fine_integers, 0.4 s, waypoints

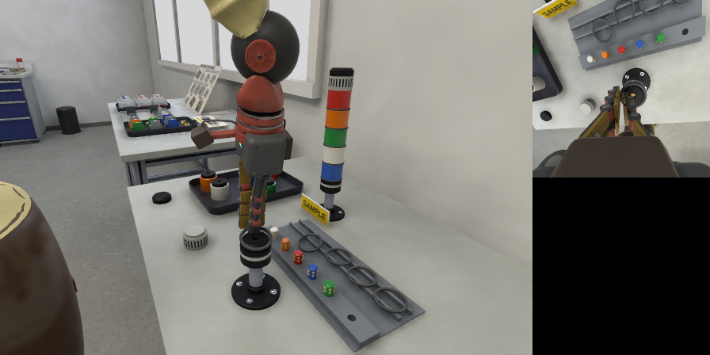R 426 -249 136, 11 18 -98, -55 -81 -21, 4. Camera 93 -549 405, 71 58 -39, 63 -77 1
42584,-24852,13611,-28066,8627,-740,417

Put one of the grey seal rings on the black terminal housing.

42533,-24806,13709,-28066,8633,-747,1917
